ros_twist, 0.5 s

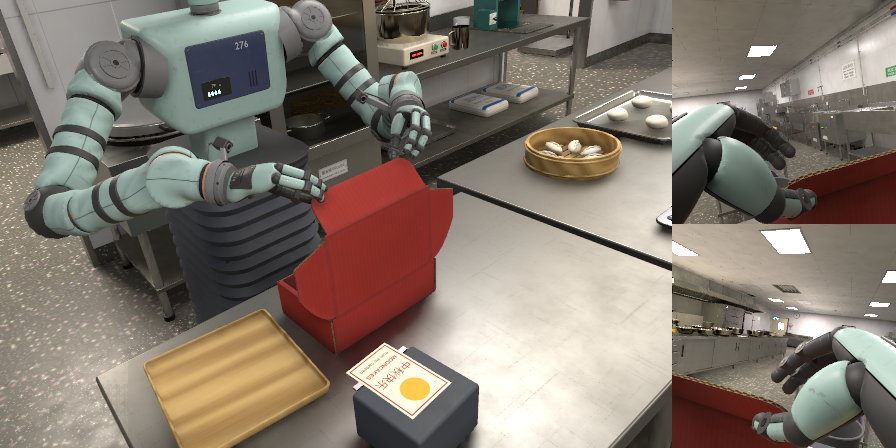R 589 -148 261, 35 75 -56, 84 2 54, 29, tips 12 19 104, 18 61 105, 3 61 105. L 584 34 263, 38 -74 -56, -84 -1 -54, 31, tips 13 -18 105, 18 -62 105, 4 -61 105. Base. Camera 1164 -509 591, -72 49 -49, 61 79 -10

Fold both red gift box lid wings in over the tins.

right_twist: {linear: {x: 0.044, y: -0.104, z: -0.027}, angular: {x: -0.09, y: 0.69, z: -0.11}}
right_gripper: {position: 0.030}
right_thumb: {thumb_x: 0.000, thumb_y: 0.000, thumb_z: 0.000}
right_index: {index_x: 0.000, index_y: 0.000, index_z: 0.000}
right_middle: {middle_x: 0.000, middle_y: 0.000, middle_z: 0.000}
left_twist: {linear: {x: 0.040, y: 0.107, z: -0.026}, angular: {x: 0.07, y: 0.69, z: 0.11}}
left_gripper: {position: 0.030}
left_thumb: {thumb_x: 0.000, thumb_y: 0.000, thumb_z: 0.000}
left_index: {index_x: 0.000, index_y: 0.002, index_z: 0.000}
left_middle: {middle_x: 0.000, middle_y: 0.000, middle_z: 0.000}
cmd_vel: {linear: {x: 0.000, y: 0.000}, angular: {z: 0.000}}
